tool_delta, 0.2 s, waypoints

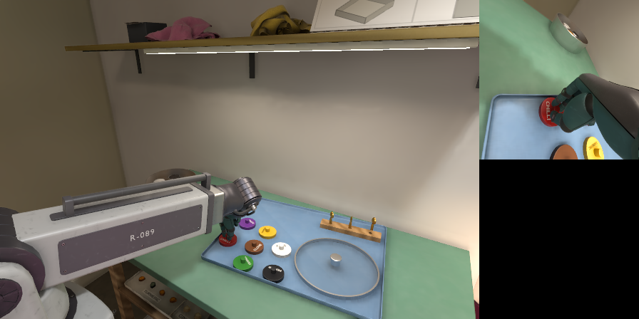R -53 556 734, 1 100 0, -41 0 91, 6, tips 16 37 122, 24 58 122, 6 57 123, -8 29 71, -16 30 62. Base. Camera 586, -1 38 93, 100 3 0

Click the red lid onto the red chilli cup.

R499500494500500500494t500509497i499495499m500494498r500499496l500500497 B500500500
